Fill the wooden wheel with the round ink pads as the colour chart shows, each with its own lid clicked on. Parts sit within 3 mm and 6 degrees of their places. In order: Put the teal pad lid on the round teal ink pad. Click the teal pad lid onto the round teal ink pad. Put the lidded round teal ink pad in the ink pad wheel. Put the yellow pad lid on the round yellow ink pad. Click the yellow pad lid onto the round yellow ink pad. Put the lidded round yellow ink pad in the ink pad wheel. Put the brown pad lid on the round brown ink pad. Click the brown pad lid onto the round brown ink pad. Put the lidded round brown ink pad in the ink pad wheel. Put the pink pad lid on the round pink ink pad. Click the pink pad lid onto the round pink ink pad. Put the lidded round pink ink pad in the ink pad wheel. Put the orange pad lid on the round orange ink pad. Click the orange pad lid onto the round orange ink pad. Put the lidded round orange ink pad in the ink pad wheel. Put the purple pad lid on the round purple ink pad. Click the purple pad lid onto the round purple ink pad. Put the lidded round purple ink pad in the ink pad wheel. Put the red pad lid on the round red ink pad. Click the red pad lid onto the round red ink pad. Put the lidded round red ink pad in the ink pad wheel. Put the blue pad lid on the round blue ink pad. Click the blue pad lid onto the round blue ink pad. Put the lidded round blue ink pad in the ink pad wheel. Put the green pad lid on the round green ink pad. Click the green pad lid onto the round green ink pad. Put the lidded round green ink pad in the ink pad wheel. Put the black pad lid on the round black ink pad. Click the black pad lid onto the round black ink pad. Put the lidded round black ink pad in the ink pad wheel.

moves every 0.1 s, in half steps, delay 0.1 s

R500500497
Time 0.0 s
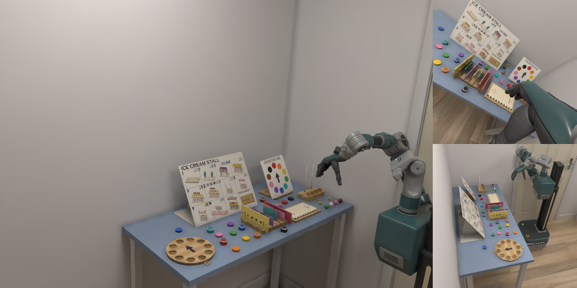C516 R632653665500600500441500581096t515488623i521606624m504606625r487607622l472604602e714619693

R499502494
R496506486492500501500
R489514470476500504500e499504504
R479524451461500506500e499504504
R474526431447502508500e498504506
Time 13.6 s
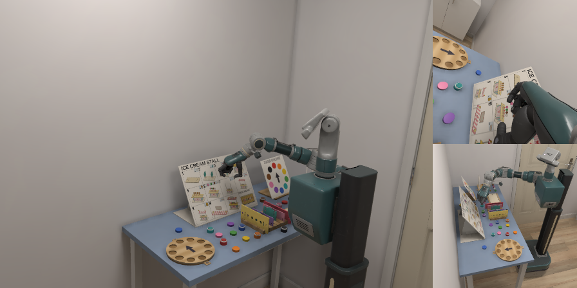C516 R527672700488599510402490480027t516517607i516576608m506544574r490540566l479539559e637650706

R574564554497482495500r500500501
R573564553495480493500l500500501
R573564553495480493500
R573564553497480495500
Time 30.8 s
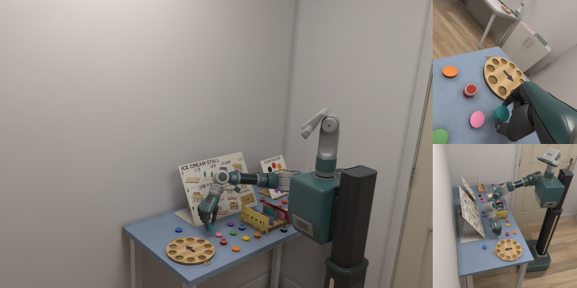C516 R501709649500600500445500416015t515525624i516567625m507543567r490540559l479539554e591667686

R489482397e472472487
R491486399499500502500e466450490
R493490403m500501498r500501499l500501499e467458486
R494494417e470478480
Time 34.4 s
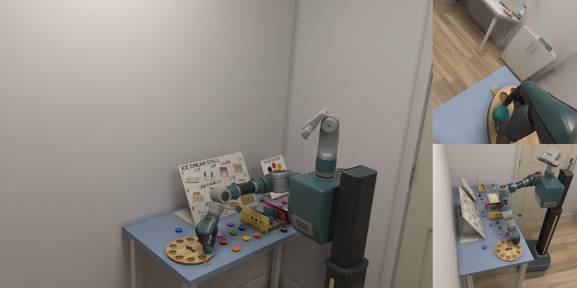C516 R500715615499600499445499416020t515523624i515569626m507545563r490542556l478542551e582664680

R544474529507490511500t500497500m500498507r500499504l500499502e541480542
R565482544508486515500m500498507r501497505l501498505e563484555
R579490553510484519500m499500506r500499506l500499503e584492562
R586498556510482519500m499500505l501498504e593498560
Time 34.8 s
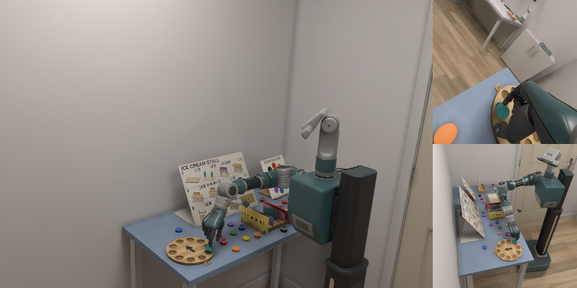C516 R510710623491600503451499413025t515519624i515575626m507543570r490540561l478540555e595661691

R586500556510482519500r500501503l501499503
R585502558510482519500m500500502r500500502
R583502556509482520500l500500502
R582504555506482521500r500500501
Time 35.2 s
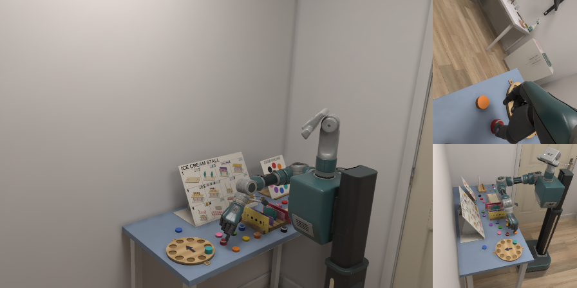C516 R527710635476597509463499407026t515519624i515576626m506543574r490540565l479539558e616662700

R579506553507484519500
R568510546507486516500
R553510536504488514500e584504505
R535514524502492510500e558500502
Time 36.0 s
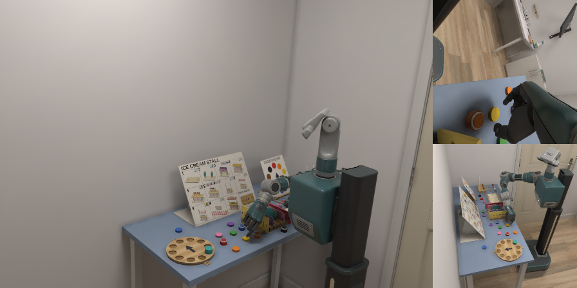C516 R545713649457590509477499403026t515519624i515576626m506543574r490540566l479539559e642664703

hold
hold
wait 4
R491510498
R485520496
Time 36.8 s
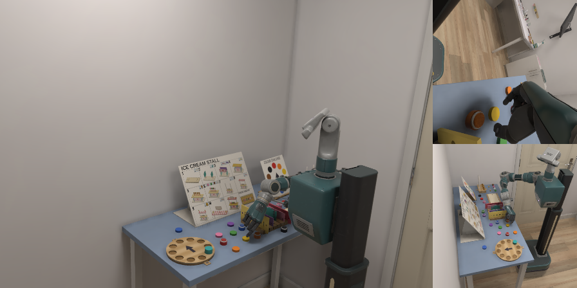C516 R545713649457590509477499403026t515519624i515576626m506543574r490540566l479539559e642664703

R485528496
R491528495
R497524497
R498518499t500502500i500496499
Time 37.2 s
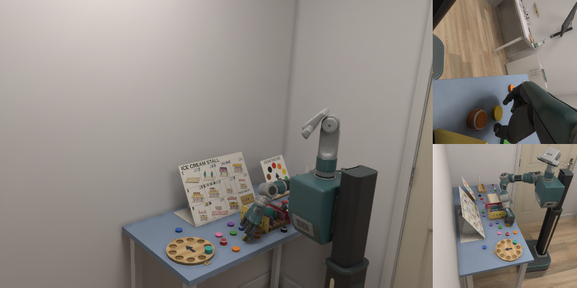C516 R543719649458590509477499403026t515519624i515576626m506543574r490540566l479539559e640667702

R498512499t500508500i500490499
R500506497t500511500i500487500
Rt501511500i500489500
Rt501502500i500496500
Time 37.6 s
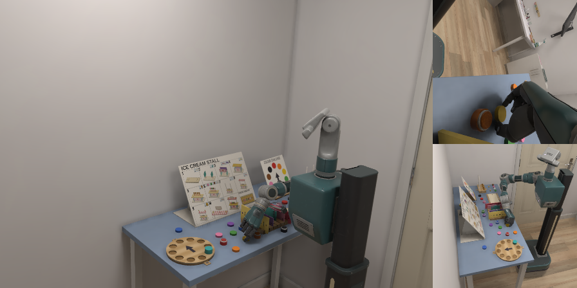C516 R543720649457590509477499403017t514524625i515568626m506543574r490540566l479539559e640668702

Rt502505499i501495498m500500499r500500499
R498504499t502510497i502489496m500500497r500500497l501501498
R501492496501502498500t502514496i502486495
R502476491501504498500i502487496m500500497r500500497l501501497
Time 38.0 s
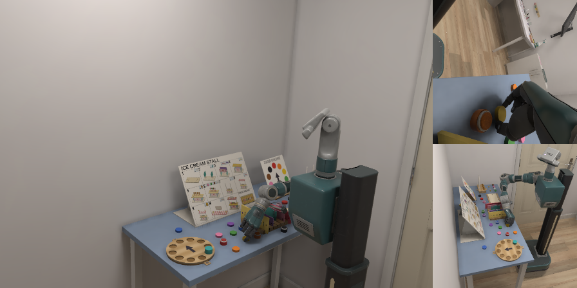C516 R543720649457590509477499403016t514524624i515567625m506543572r490540564l479539558e640668702

R502452486500510500500t502513497i502488497m500500497r500500497
R504432483500516500500t501508499i501493499m500500497l500500498
R511412483500524500500t501507499i500494499m500500497r500500497l500500498
R517398488500530500500m500500497l500500498
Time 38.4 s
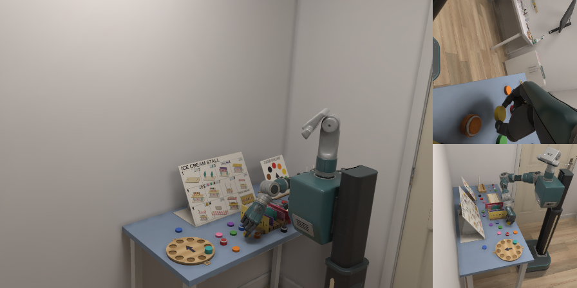C516 R543710646459590513469499405016t514524624i515567625m506543568r490540561l479540555e640662704

R525392498500532500500m500500497r500501498l500501498e524436512
R534394513500532500500i501492499m500501498
R541404532501532498500r500501499l500501499
R548416548500530500500t500508498i501491498r500501499
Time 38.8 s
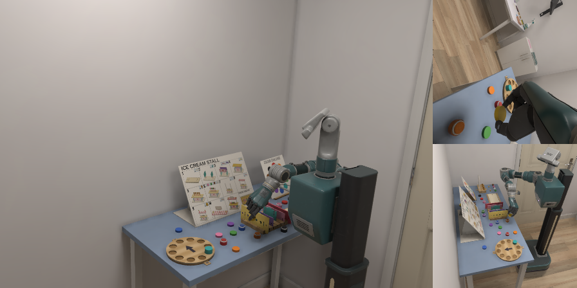C516 R550688648462590521448498414016t514524624i515568626m506544565r490541559l479541553e647649706

R554430563500528500500t501510498i502490497m500501499r500501498l500501499
R555444575500526500500t501511498i502488497l500501499
R552458585501524498500t501513497i502487496m500500498r499501498
R549470591501524498500t501514497i502486496l500500499
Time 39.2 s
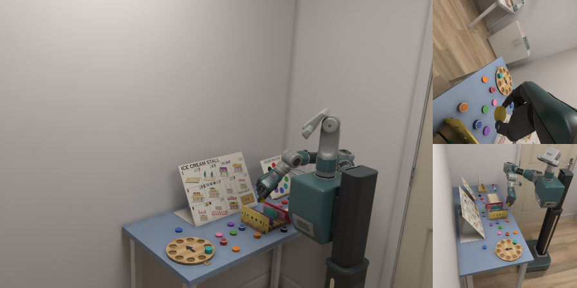C516 R559676660466590527434498425017t514524624i515567625m506545564r490542557l478542552e662644703

R546480595500526500500t500510498i501491498m500500499
R542488600500528500500t500507499i501494499
R536498603501530498500m500500501r500500501l501500501e561498470
R531508604501532498500m500500502e549498473
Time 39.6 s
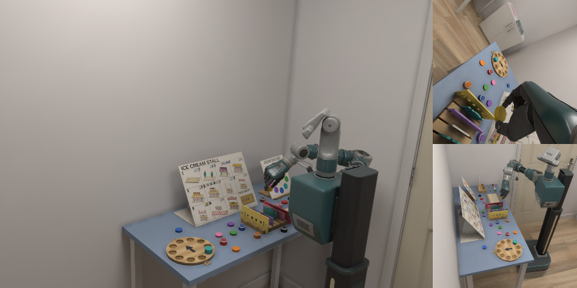C516 R570671683473590534420498440017t514524624i515567626m506545563r490543556l478542551e682643695

R526520603501536498500l501499501
R524530603500538500500
R518540601500538500500t501508498i501492498
R513544600503538500500t501509498i501491498
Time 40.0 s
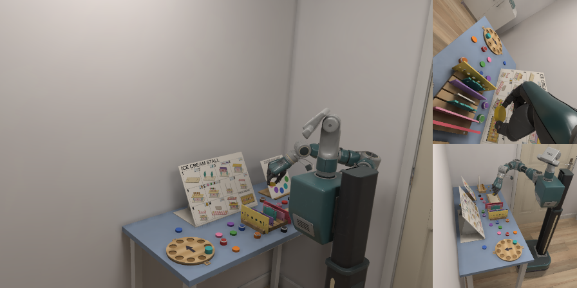C516 R576676705482590539408498462017t514524624i515567626m506545565r490543557l479541552e687644692

R510548597503540500500t501511498i501489497m500500499r500500499l500501499
R504552595503540500500t501512498i501488497
R500556594501540498500t501514497i502487496
R494558594501538498500t501515496i502485496m500500499r500501499e473514517
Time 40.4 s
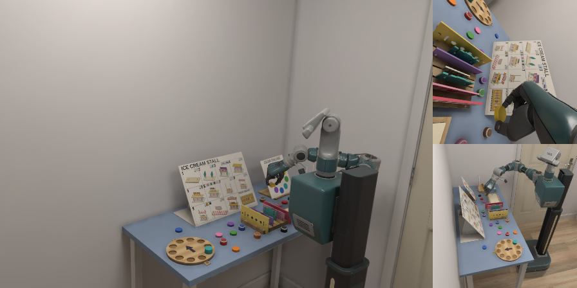C516 R579686726494590543401499488016t514524624i515567625m506545564r490542557l478542551e685648693

R486556595502536501500
R479550597502534501500i502486496
R468542598503530500500
R459534599503524500500
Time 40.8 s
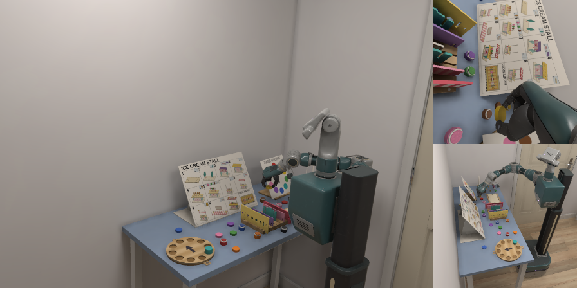C516 R577696744504591542401499511016t514525624i515567625m506545563r490543556l478542551e678650697

R448524597502516501500
R439518595502510501500e403508529
R430514587
R426514576
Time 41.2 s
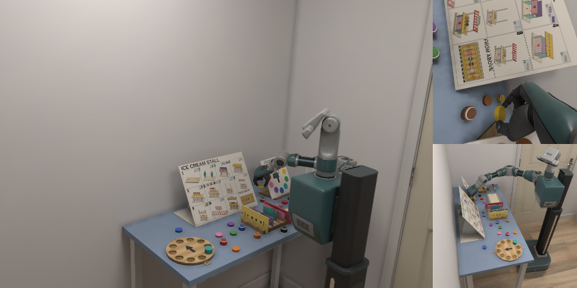C516 R567703767510591541403499524016t514525624i515567625m506545563r490543556l478542551e656654704

R431520557
R441524539
R456522521
R470518508
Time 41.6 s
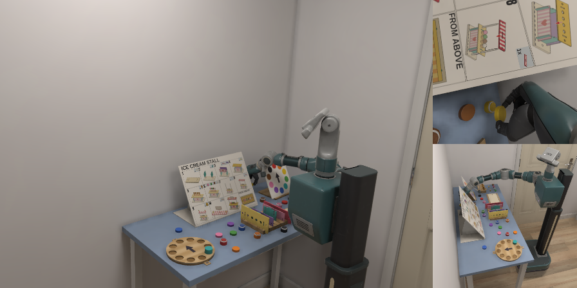C516 R554708778510590541403499524016t514525624i515567625m506545563r490543556l478542551e639657705

Rt502512498i502488497
Rt501508499i501492498
R498498496t501506499i501493499
Rm500500501r500499501
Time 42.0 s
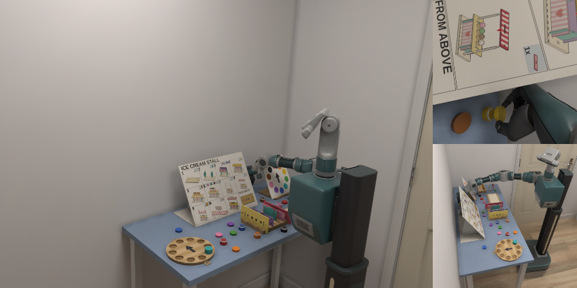C516 R552710779509590542403499524017t514524624i516567625m506545563r490543556l478542551e637657705

R498500496m500500502l500499501
R498504499
R499510502
R499516502
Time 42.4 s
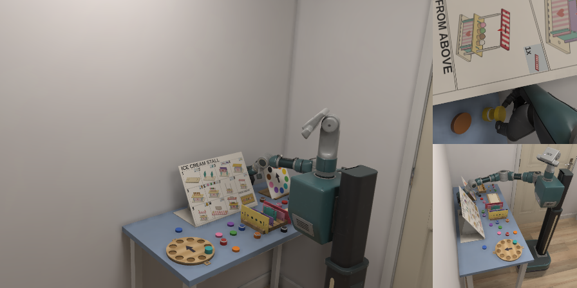C516 R552711779509590542403499524017t514524624i516567626m506545565r490542557l478541552e636658705

R500520500
R500518497
R500514497
R500512497
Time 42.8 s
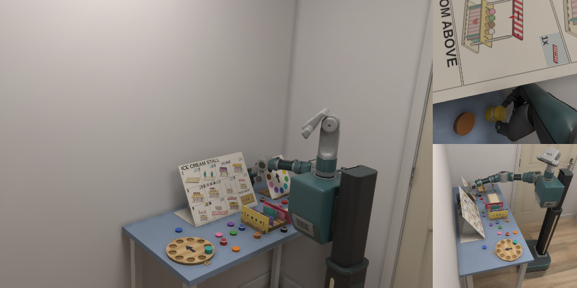C516 R552714780509590542403499524017t514524624i516567626m506545565r490542557l478541552e635660704

R501512496t501505499i500495499r500500501
Rt500502500i500498500r500500501
R500500497t500499500i500501500r500500499
R500498497i500501500r500500499
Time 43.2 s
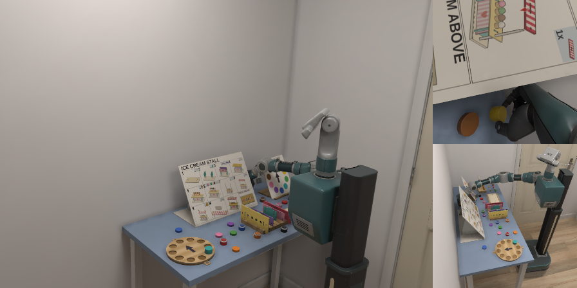C516 R552716780509590542403499524018t513523624i515568626m506545565r490542558l478541552e635661704

R500494497t500498500i500502500
R500480497t500498500i500503500
R495466496t501495500i501507500m500500501r500500501l500500501
R473472501t501496500i500506500m500499505r500500503
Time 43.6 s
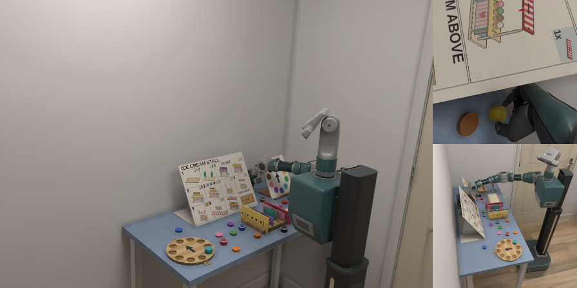C516 R552714780509590542403499524022t513521625i515571626m506545565r490542557l478541552e635659704

R455490507500498500500m500499507r500499503l501497503
R459510505t501500500m500499506r500497504l501498505
R483520502i500500499m500500504r500498504
R501532498r500498503
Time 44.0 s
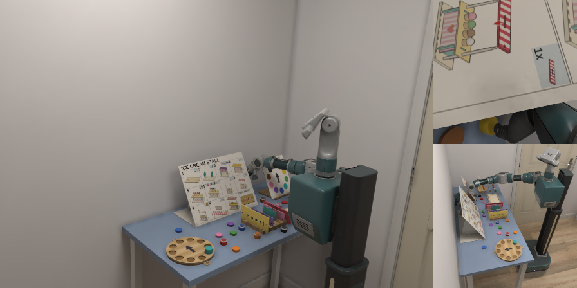C516 R544714781509590542403499523027t514518624i515576626m506543572r490540561l478538556e626660703

R505540497m500500502r500500502l501500502
R504542498t504500500r500500502
R504532498t510500501
R506510499t515500502r500501501e506498502
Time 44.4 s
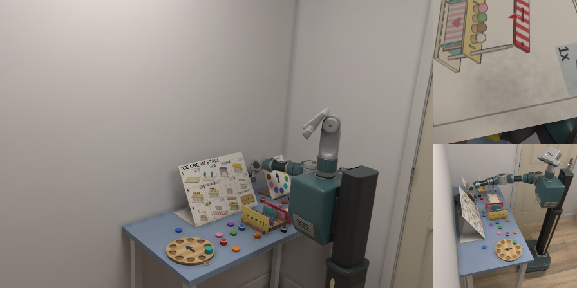C516 R544715781509590543403499523027t503518623i515576625m506543574r490539565l479539559e624661702

R507490498t519501502r500501501
R505482497t520500502
R506482490t517500501l500500501
R528488485
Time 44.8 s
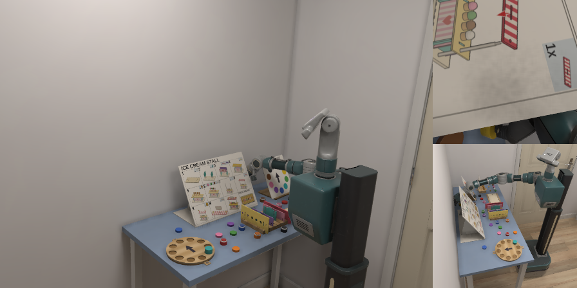C516 R545713782510590542403500523026t516518624i515576625m506543574r490540566l479539559e625659703

R549494481t504500500
R544498487t494500500
Rt491500500
Rt492500499
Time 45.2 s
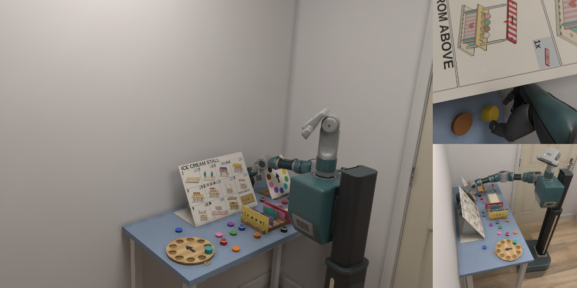C516 R553712780509590542403499523026t522519625i515576625m506543574r490540566l479539560e636659704

Rt495499499
Rt498499500
hold
R503496497
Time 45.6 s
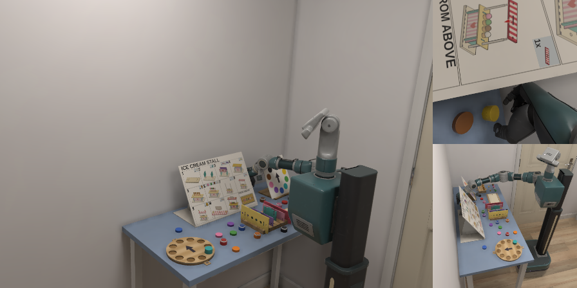C516 R552712780509590542403499523026t515518624i515576625m506543574r490540566l479539560e636659704

R503494497
hold
hold
hold
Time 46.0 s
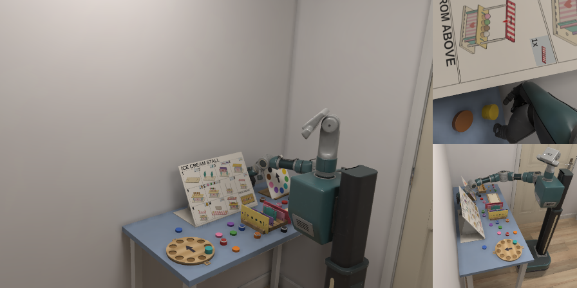C516 R552712780509590542403499523027t515518624i515576625m506543574r490540566l479539560e636658705

R472498493
R451498490
R455506491
R483518496
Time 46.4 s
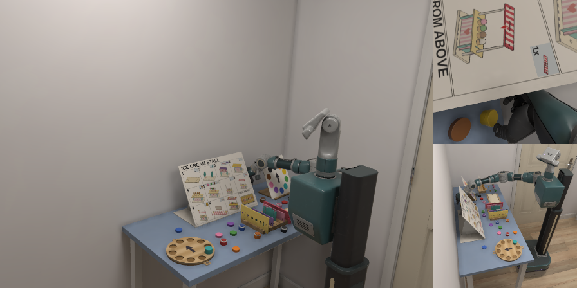C516 R548712779509590542403499523027t515518624i515576625m506543574r490540566l479539560e632658704

R501532498
R503536497
R503536497
R503532497t508500501
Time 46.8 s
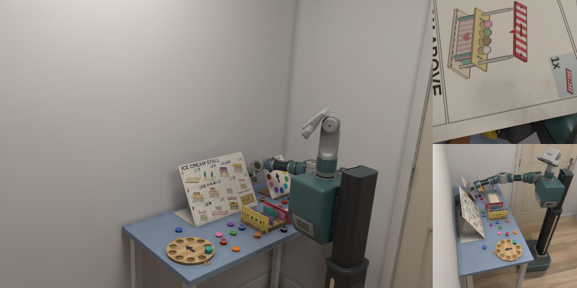C516 R545714779509590543403498523026t509518624i515576625m506543574r490540566l479539560e628660703

Rt512501501
Rt515501501
Rt518501501
R504528495t520501502
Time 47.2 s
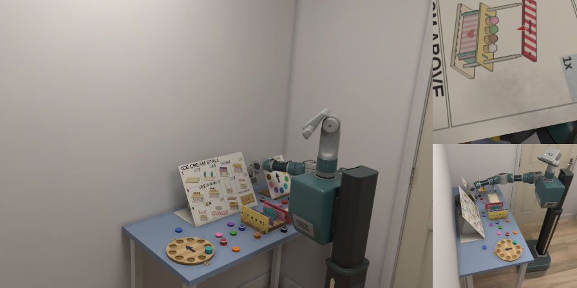C516 R545715779510590543403499523027t505518623i515576625m506543574r490540566l479539560e627661703

R504532495t521502502
R505536497t522502501
Rt523502501
Rt523501501
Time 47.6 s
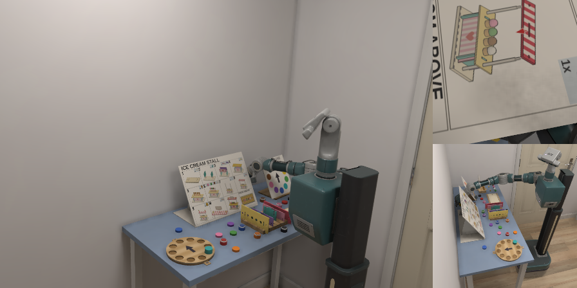C516 R545715779510589544403499523026t508519623i515576625m506543574r490540566l479539560e626661703

Rt524501501
Rt525501500
R505522494t526501500
R505498494t526501500
R504486495t525500500e515490504
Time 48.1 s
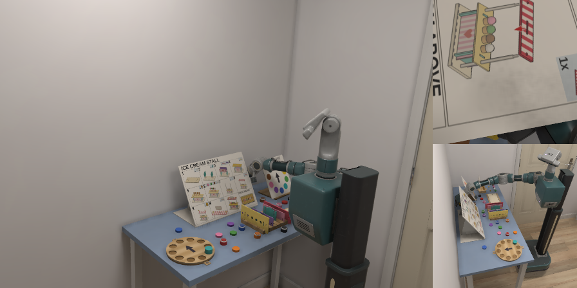C516 R545714780510589543403500523025t515519624i515576625m506543574r490540566l479539560e627660703

R502484494t517500499e512488505
R517490488t511499499
R544494482t504499499
R550496484t488498501
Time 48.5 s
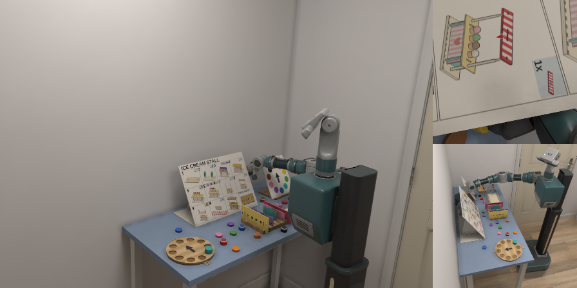C516 R547712779509590542403499523025t537519624i515576625m506543574r490540566l479539560e634658705

Rt484499501
R502498494t485499501
Rt489500500
Rt493500500
